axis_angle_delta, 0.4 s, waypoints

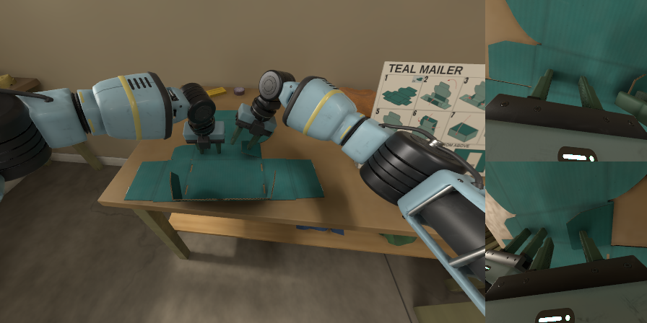R 661 3 46, -1 43 -90, 3 -90 -43, 48. L 658 110 17, 25 1 -97, 2 -100 0, 47. Base. Head 0 48. Camera 224 0 438, 67 0 -74, 0 -100 0

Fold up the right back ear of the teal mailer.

right position: 0.2 -1.4 4.4; rotation: -1.00 -0.01 -0.05 6.5; gripper: 4.8
left position: 0.0 -0.1 -1.0; rotation: -0.24 0.96 -0.10 0.4; gripper: 4.8
base: 0.0 0.0 0.0
